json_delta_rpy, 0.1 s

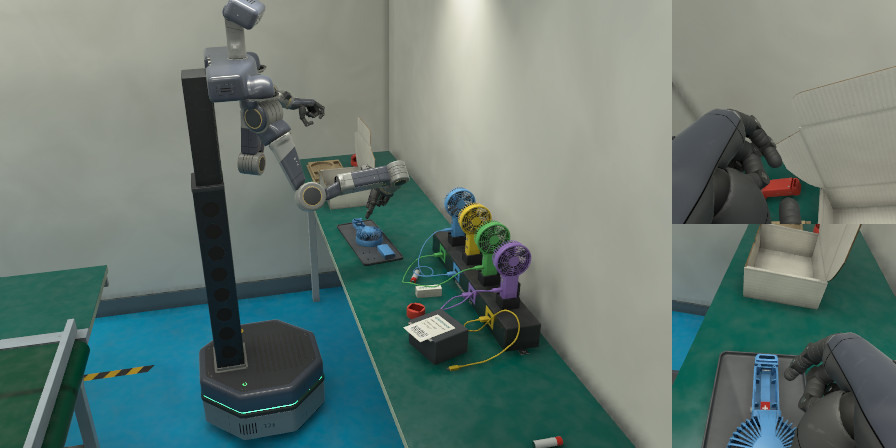R 430 -169 120, -41 12 -91, 27 96 0, 48, tips 15 4 124, 15 89 125, 6 43 75, -10 40 66, -21 39 60. L 351 349 305, 44 -16 -89, -87 -34 -36, 17, tips 17 -25 106, 17 -70 108, 6 -44 74, -10 -41 66, -21 -39 60. Base. Camera -84 -2174 1051, 17 89 -43, 98 -21 -4

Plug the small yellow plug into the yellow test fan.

{"right": {"position": {"x": 0.5, "y": 0.7, "z": -0.2}}, "left": {"position": {"x": 0.1, "y": 1.0, "z": -0.3}, "grip": 0.17}, "base": {"forward": -0.2, "left": -2.5, "turn_left": 0.1}}
